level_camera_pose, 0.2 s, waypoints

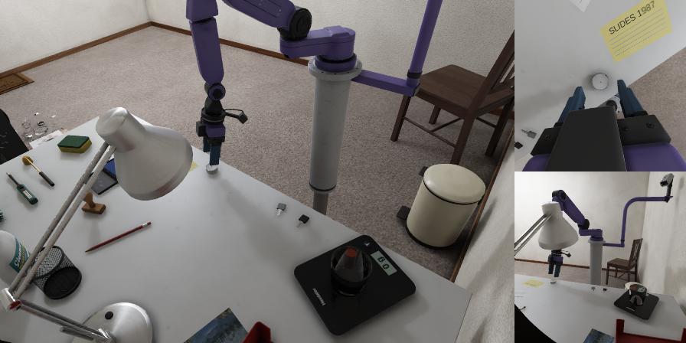R -184 609 768, -20 98 -8, -38 -1 92, 62. Camera 674, -4 67 74, 100 6 0
R454652442480598492462499592062

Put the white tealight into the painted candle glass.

R453657442
